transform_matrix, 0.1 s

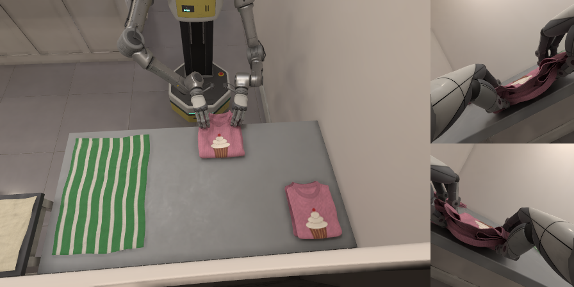R 782 21 841, 66 18 -73, 74 -2 67, 15, tips 17 38 133, 24 67 134, 6 70 134, -11 67 131. L 781 159 836, 65 -20 -73, -74 2 -67, 2, tips 16 -37 136, 26 -55 136, 10 -57 138, -11 -52 131. Base. Camera 1388 -8 1844, -44 6 -89, 7 100 3
right matrix: -0.107 0.743 0.661 0.782 0.984 -0.016 0.178 0.021 0.143 0.670 -0.729 0.841; gripper: 0.015; thumb: 0.017 0.038 0.133; index: 0.024 0.067 0.134; middle: 0.006 0.070 0.134; ring: -0.011 0.067 0.131
left matrix: -0.150 -0.742 0.654 0.781 -0.979 0.017 -0.204 0.159 0.140 -0.671 -0.728 0.836; gripper: 0.002; thumb: 0.016 -0.037 0.136; index: 0.026 -0.055 0.136; middle: 0.010 -0.057 0.138; ring: -0.011 -0.052 0.131
base: 0.000 0.000 0.000

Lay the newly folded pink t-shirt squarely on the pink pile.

right matrix: -0.108 0.743 0.661 0.783 0.984 -0.017 0.179 0.021 0.144 0.670 -0.729 0.839; gripper: 0.000; thumb: 0.017 0.044 0.131; index: 0.024 0.063 0.133; middle: 0.006 0.069 0.134; ring: -0.011 0.066 0.131
left matrix: -0.150 -0.742 0.654 0.781 -0.979 0.019 -0.204 0.158 0.140 -0.670 -0.729 0.838; gripper: 0.000; thumb: 0.022 -0.079 0.116; index: 0.019 -0.032 0.125; middle: 0.006 -0.042 0.130
